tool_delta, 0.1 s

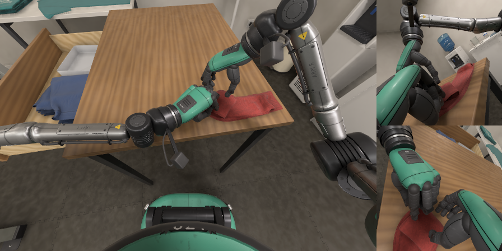R 92 290 291, 9 99 -5, -92 10 38, 38, tips 15 20 124, 21 74 126, 4 73 125, -12 74 122, -27 76 110. L 80 313 245, 58 70 41, -57 71 -41, 0, tips 21 -44 81, 17 -48 125, 6 -44 74, -10 -40 66, -22 -39 60. Base. Head 0 46. Camera 1185, 0 86 51, 100 0 0

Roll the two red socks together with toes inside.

R500508503507500506501t500499500i500500500l500500500 L500500500t500500500i500500500m500501500r500500500l500500500 B500500500 E500499
